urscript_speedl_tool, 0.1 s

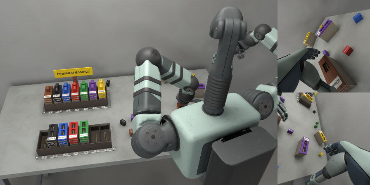R 419 801 1166, 0 100 0, -80 0 60, 81, tips 13 -10 103, 18 89 104, 3 90 105, -11 90 102. L 213 939 998, 0 100 0, -2 0 -100, 81, tips 13 26 94, 17 -104 95, 3 -105 96, -11 -105 93. Base. Camera 1873, 0 64 77, 100 0 0

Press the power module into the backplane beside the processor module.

speedl(in_tool([0.000, 0.000, 0.000, 0.00, 0.00, 0.00]), a=5) # right
rq_move(0) # right
set_thumb([0.000, 0.000, 0.000]) # right
set_index([0.000, 0.000, 0.000]) # right
set_middle([0.000, 0.000, 0.000]) # right
set_ring([0.000, 0.000, 0.000]) # right
speedl(in_tool([-0.005, -0.002, 0.060, 0.00, 0.00, 0.00]), a=5) # left
rq_move(0) # left
set_thumb([0.000, -0.012, 0.009]) # left
set_index([0.000, 0.015, 0.012]) # left
set_middle([0.000, 0.017, 0.012]) # left
set_ring([0.000, 0.011, 0.012]) # left
set_base([0.000, 0.000, 0.00])
